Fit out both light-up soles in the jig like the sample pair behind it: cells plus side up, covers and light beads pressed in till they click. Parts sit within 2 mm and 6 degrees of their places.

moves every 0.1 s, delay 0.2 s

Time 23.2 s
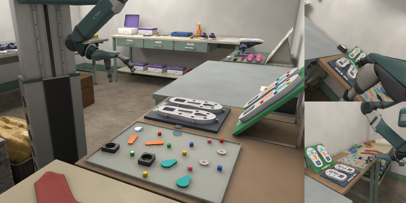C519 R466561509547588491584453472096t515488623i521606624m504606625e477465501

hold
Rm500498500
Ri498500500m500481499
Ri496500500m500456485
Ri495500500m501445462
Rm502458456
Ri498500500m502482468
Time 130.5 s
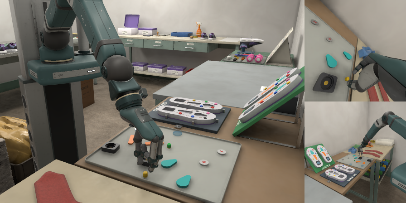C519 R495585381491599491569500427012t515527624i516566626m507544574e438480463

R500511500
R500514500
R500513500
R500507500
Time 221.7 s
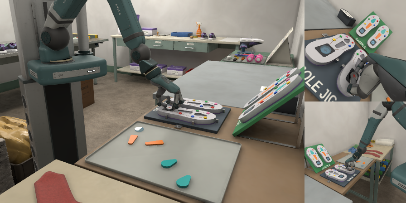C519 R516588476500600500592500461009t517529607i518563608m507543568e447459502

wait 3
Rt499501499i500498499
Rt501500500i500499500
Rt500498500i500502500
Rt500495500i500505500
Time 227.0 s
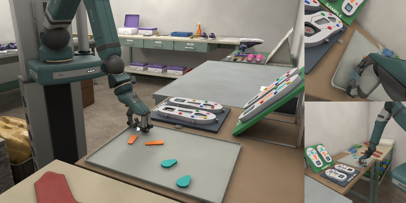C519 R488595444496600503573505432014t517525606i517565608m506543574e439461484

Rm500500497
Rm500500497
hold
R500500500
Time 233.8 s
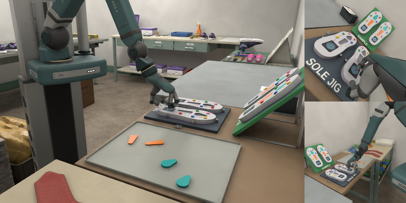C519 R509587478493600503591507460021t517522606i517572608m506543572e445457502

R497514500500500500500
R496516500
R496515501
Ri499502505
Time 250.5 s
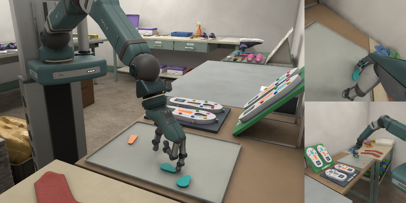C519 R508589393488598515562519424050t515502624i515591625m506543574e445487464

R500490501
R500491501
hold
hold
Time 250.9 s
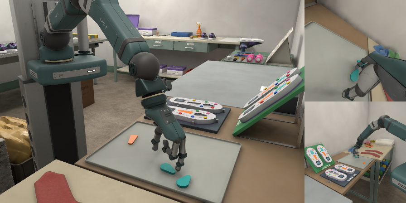C519 R508586393488598515562519424050t515502624i515591625m506543574e445485465

hold
R500500497497500498500t501502499i500496497
R501500493494499496500t502509493i501487483
R501502490491499494500t501513484i501488483
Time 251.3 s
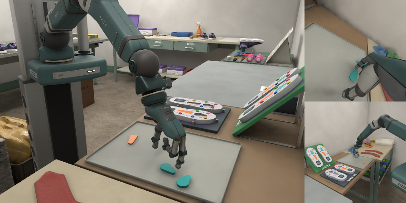C519 R508586393488598514562519424050t515502624i515591625m506543574e445485465

R501505488490499493500t501512491i500496498
R501511490492499494500t500515494i501490500m500500498
R501516493494499496500t500500494i500500496m499500500
R500513497t500506497i501491494m500500499
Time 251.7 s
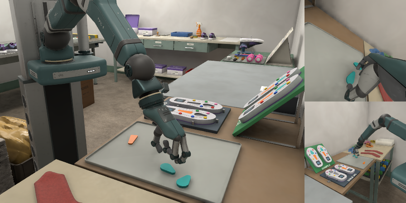C519 R509587389496600502564504423030t516516613i516579614m506543574e444485464

Rt501514495i502486493m500500497
Rt500496498i500504498m500500501
Ri499510499
hold
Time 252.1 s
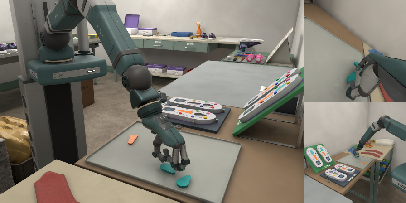C519 R509592387498600498565500424011t516528608i517565607m506543572e445487463

hold
hold
hold
hold
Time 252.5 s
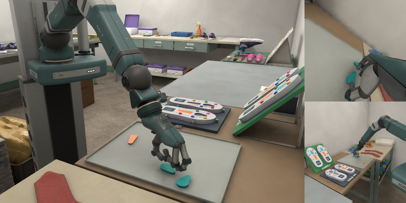C519 R509592387499600498565500424030t516516607i516579607m506543574e445487463

R499506500
R498511500500499501500
R499509500
hold
R500500500
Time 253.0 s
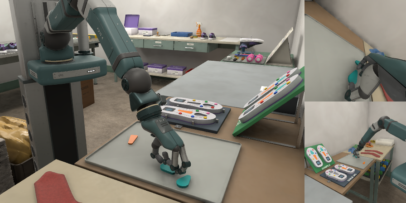C519 R509595387498600498565500424030t516516607i516579607m506543574e445488463

hold
Rt500504499i500495500
Rt500505499
Ri500495500
Rt500501500i500499500
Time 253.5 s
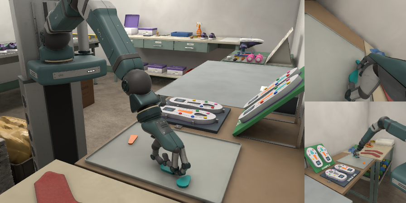C519 R509595387498600498565500424026t516518606i516576608m506543574e445488463

Rt500502500i500497499m500500498
Rm500500497
Rt500503499m500500497
Rm500500497
Rm500500497
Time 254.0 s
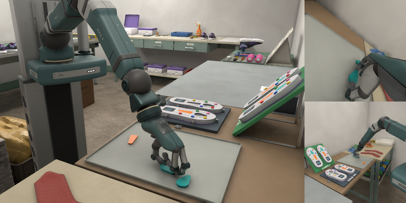C519 R509594387498600498565500424026t516518607i516575608m506543572e445488463

Rm500500497
hold
R500499500m500501498
R500495500
R501488501
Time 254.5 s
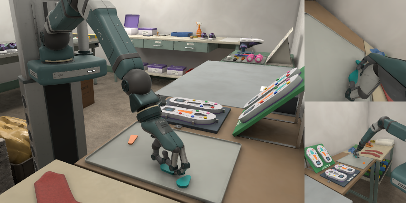C519 R509594387498600498565500424026t516519606i516576608m506543568e445488463

R504477509500499499500
R508470519500498499500
R515477534500495500500
R521490546501493500500
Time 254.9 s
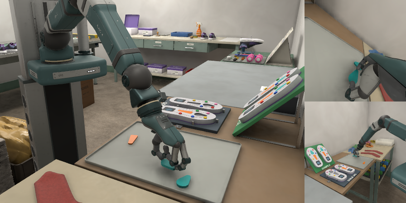C519 R510588390498600498566499425026t516519606i516576608m506544567e444482466

R525498552501493500500
R526500554501492499500
R525500555501492499500
R525500555501492499500
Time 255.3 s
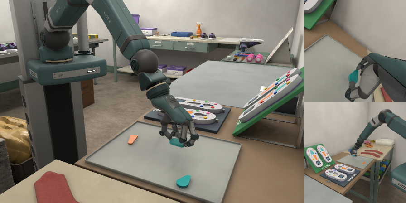C519 R518584408499600498572500431026t516519606i516576608m506544567e447475475

R526500555502492500500
R526500554502491500500
R526500555501491500500
R526500555501491499500
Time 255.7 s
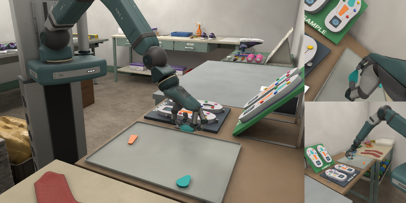C519 R528584430500600500580500440026t516519606i516576608m506544567e451471484

R526500555501491499500
R525501553501491499500
R520504544501493500500
R515506532501495500500
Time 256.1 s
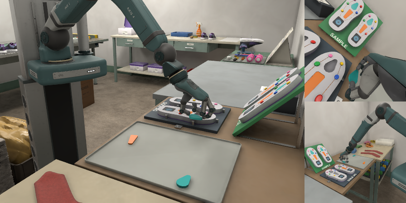C519 R539584454501600501588500453026t516519606i516576608m506544567e455470493

R508505518
hold
hold
hold
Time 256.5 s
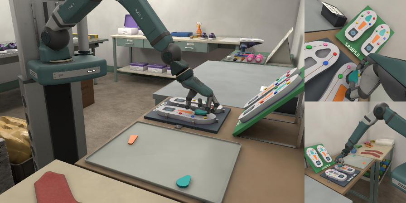C519 R543586463501600502590500457026t516519606i516576608m506544567e458471496

R501500501500500500500
hold
R500500500
hold
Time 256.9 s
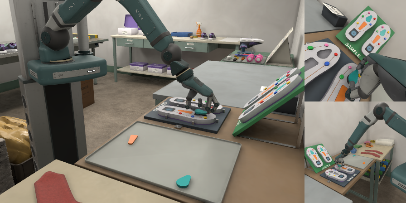C519 R543586463501600502590500457026t516519606i516576608m506544567e458471496

hold
R499501500499499500500
hold
R499502500499498500500
R499502500499498500500
R500502500499499500500
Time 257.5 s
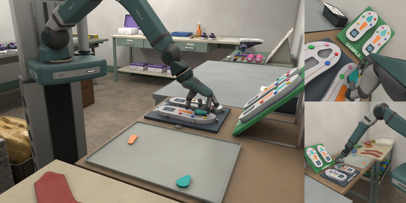C519 R543586463501600501591500458026t516519606i516576608m506544567e458471496

R500503499
R500504499
R500505500
hold
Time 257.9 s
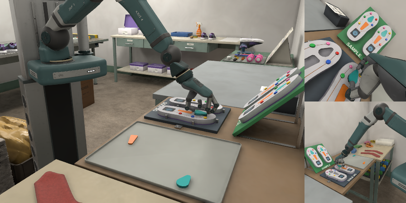C519 R543587463501600500591499459026t516519606i516576608m506544567e459472496

hold
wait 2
Rt500501500i500498500
Rt500499500i500499500
Rt499498501i500502500
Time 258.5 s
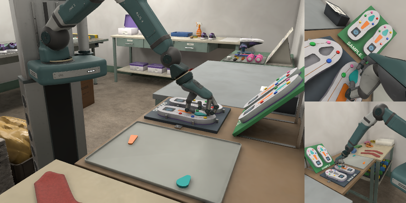C519 R543588463501600500591499459026t516519606i516576608m506544567e459472496

Rt499497501i499503501
Rm500500501
Ri500502500m500499504
Rt500499500
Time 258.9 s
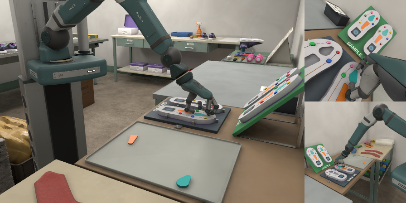C519 R543588463501600500591499459029t516517607i516578608m506544567e459472496

Rm500500503
R500496500m500500502
R500489500
R500487500m500500502
